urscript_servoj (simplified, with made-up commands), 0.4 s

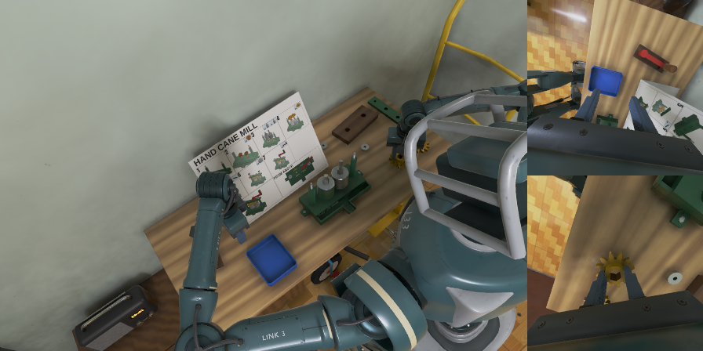R joints 74 67 -89 119 78 -81 -78, 378 -285 54, 0 0 -100, 75 66 0, 30. L joints 110 69 -93 111 -78 103 -46, 399 330 256, 0 0 -100, 100 3 0, 52. Torso joints 378. Base. Camera -23 404 1053, 53 -23 -82, -57 -81 -14
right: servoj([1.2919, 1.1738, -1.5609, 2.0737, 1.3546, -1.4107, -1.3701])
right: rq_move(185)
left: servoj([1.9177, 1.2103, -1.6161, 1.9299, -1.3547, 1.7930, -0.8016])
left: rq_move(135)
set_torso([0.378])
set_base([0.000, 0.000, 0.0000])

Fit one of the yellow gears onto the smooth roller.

right: servoj([1.4298, 1.0042, -1.4725, 2.0854, 1.4943, -1.5927, -1.1695])
right: rq_move(255)
left: servoj([1.9186, 1.2109, -1.6157, 1.9301, -1.3541, 1.7937, -0.8019])
